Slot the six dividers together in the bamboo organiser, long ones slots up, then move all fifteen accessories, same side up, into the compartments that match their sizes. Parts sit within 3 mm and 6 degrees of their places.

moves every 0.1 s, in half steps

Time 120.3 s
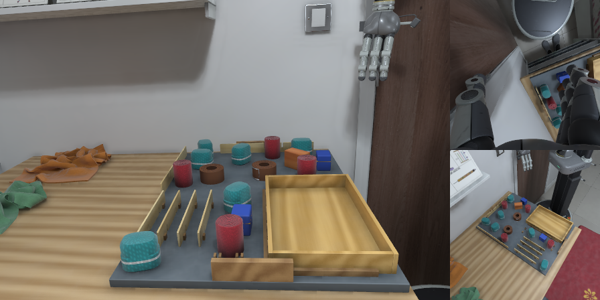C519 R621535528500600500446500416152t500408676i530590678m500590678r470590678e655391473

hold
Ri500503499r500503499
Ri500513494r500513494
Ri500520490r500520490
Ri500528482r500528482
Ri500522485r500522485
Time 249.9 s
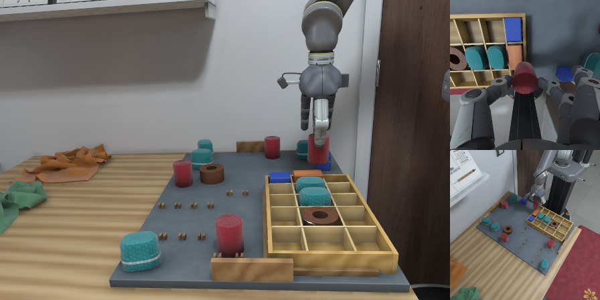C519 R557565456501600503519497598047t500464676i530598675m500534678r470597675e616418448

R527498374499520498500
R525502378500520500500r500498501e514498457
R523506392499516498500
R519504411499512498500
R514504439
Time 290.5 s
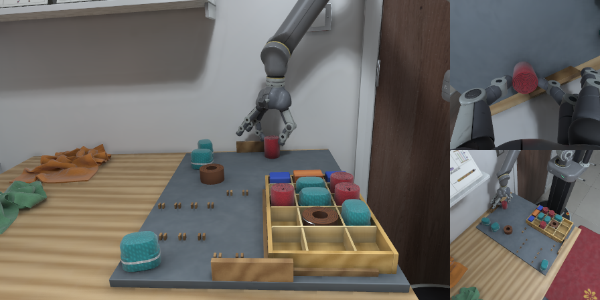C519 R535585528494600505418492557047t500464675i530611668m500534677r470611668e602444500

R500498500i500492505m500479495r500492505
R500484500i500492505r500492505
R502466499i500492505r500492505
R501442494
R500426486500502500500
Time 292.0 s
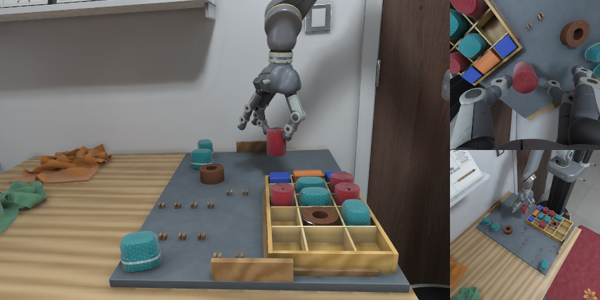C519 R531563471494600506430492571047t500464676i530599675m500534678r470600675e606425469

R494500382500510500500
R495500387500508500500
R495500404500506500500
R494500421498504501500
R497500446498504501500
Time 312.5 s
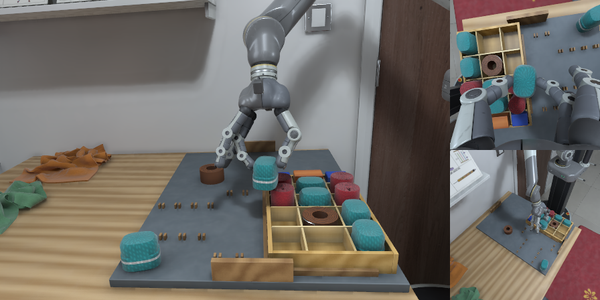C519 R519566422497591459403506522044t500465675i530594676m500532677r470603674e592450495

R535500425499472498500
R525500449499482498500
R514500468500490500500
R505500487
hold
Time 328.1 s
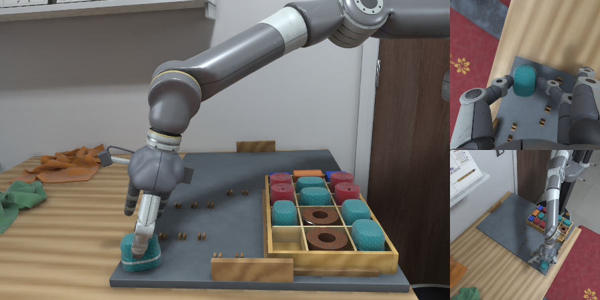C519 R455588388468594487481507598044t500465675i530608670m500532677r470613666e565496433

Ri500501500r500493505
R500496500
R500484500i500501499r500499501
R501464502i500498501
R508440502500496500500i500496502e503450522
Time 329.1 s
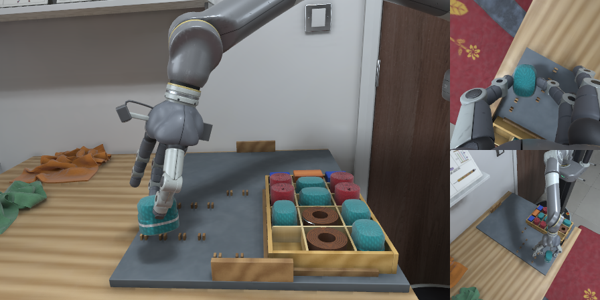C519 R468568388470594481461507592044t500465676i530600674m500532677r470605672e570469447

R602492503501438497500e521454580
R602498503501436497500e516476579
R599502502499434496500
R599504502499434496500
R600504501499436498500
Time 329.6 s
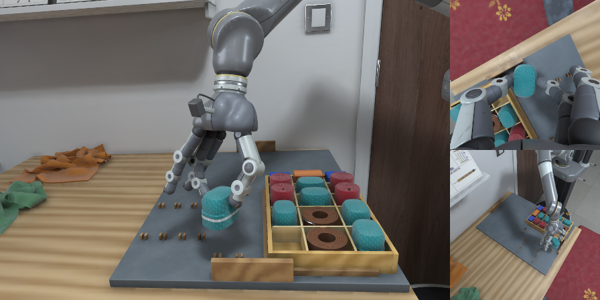C519 R497567389487594468416506553044t500465676i530596676m500532677r470603673e575460467

R600502501499438498500
R593502501499446496500
R583504501499456496500e507502532
R563506500501470497500e506502523
R540506499501482497500
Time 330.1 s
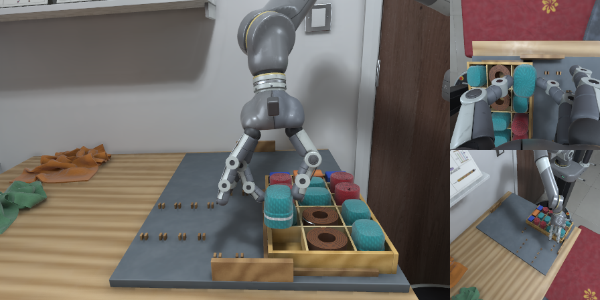C519 R521568389502594466401506511044t500465676i530596676m500532677r470603673e579457477

R520504498
hold
hold
hold
R500502500
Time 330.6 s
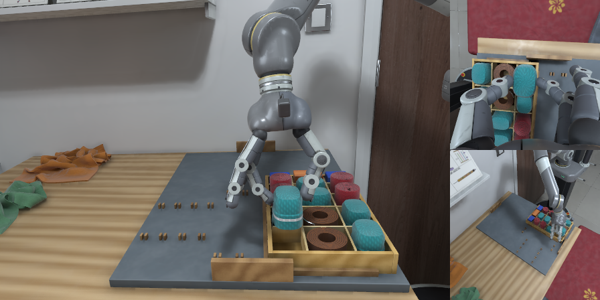C519 R524569389504594466401507508044t500465676i530596676m500532677r470603673e579458477

R500512500500498500500
R501526502
R499544503
R501558502
R501560502
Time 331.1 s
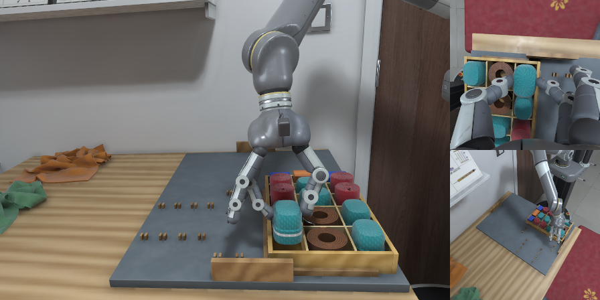C519 R524578389505594466401508507044t500465676i530596676m500532677r470603673e576463476

R500548500
R500532500
R500518500t500511497i500499500m500485496r500504498
R500508500t500504499m500495499r500501499
R501504502t500499500i500501500m500501500r500499500
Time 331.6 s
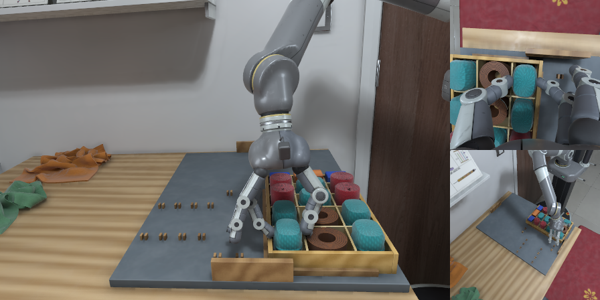C519 R524586389505594466400507507044t500464676i530594676m500532677r470605672e574467475

Rt500498500i500501500m500502500r500499501
Rt500497500m500504501
Rt500497500m500506501
Rt500496500i500514492m500508501r500510493
Ri500520488m500510502r500511493
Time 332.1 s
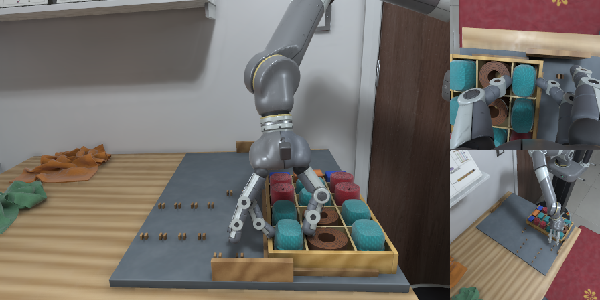C519 R524586389504594466400507507050t500460676i530598675m500533677r470605672e574467475

Rt500498500i500520487m500511502r500516488
Ri500516489m500511502r500513490
Ri500511492m500511502
Ri500507494m500511502r500505496
Rr500504497
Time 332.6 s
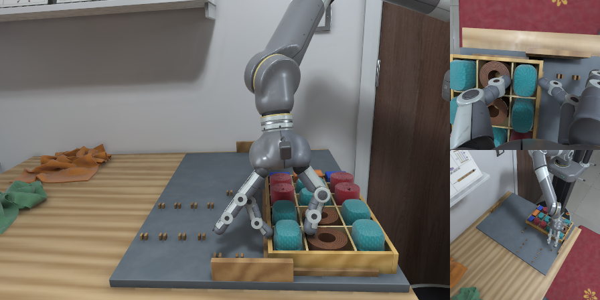C519 R524586389504594466400507507056t500458676i530623659m500538677r470622659e574467475

Ri500502498m500510502
R500504500499500498500m500505501
Rm500496499
Rm500494499
R500496500m500494499
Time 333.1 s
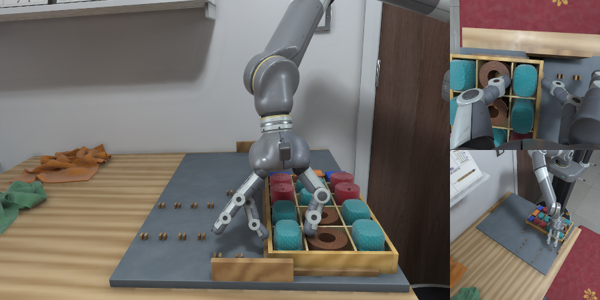C519 R524587389505594465400507507063t500458676i530625657m500544679r470624657e574467476

R498484501
R501466504t500495500m500504500e510484510
R502438518503500501500t500486500m500513500e521466520
R502416535t500479500m500521500e534446525
R506412559506500501500t500473500m500526500e546436531
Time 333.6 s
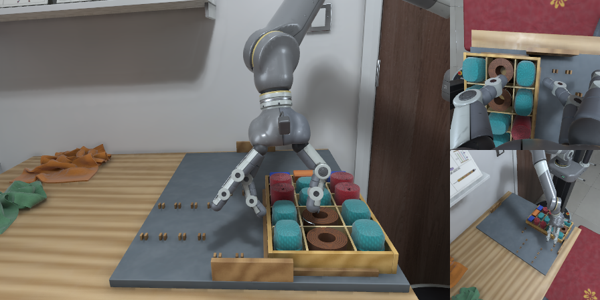C519 R524574393504594467400507507080t500448676i530625657m500551678r470624657e579459480

R508420579507498500500t500471500m500527500e552438537
R509434594510498500500t500470499m500527499e552448540
R509448605512500499500t500477500m500522499
R510458610512500499500t500487500
R510468612512498499500m500506500
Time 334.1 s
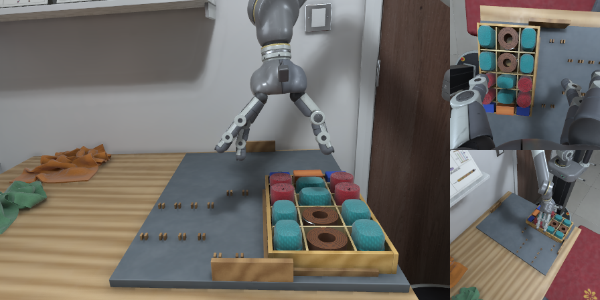C519 R527556419502597475400504507152t500411676i530625657m500589678r470624657e594444490

R511476614512498499500t500496499e549472532
R512482616512500499500t500497499e549476532
R511488619513500501500e545478527
R511492619513498501500e540480523
R510496617513500501500e536484521
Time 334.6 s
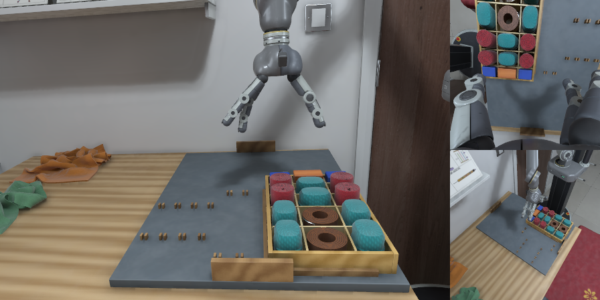C519 R530552452501599486400502507152t500407676i530625657m500591678r470624657e608437499

R510500617513500501500e534488518
R512500616513500501500e531490517
R512500609513500501500e527492515
R509500594512500499500e522494511
R506500576510500500500e516498509
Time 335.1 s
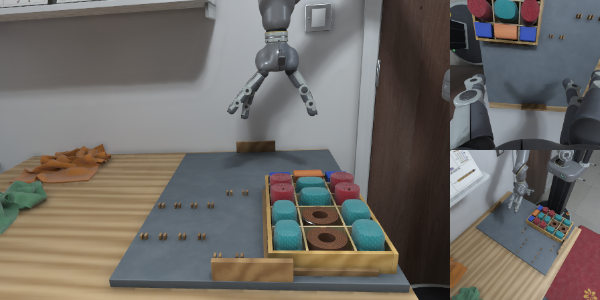C519 R533552480500600496400501507152t500407676i530625657m500591678r470624657e617434504

R504500555
R503500537504500499500
R501500519
R501500504
hold
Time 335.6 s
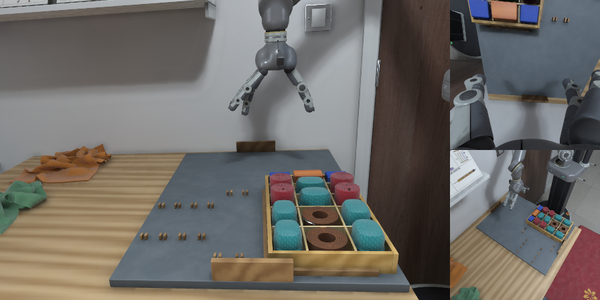C519 R534552492500600500400500507152t500407676i530625657m500591678r470624657e619434505

hold
hold
hold
hold
hold
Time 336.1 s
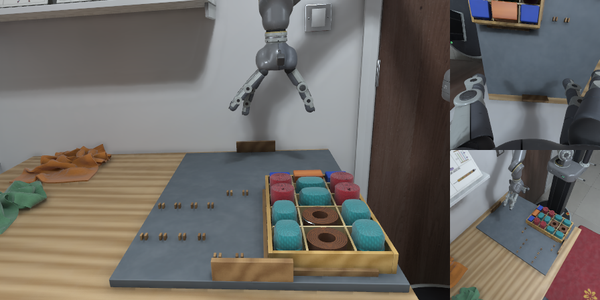C519 R534552492500600500400500507152t500407676i530625657m500591678r470624657e619434505

hold
hold
hold
hold
hold
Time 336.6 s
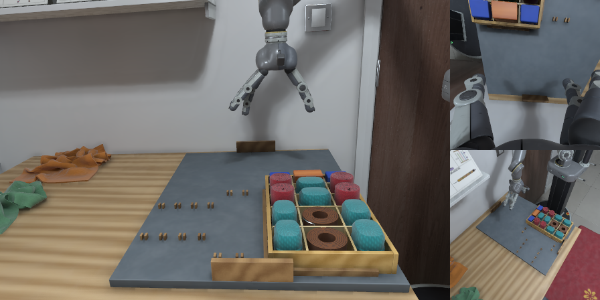C519 R534552492500600500400500507152t500407676i530625657m500591678r470624657e619434505

done
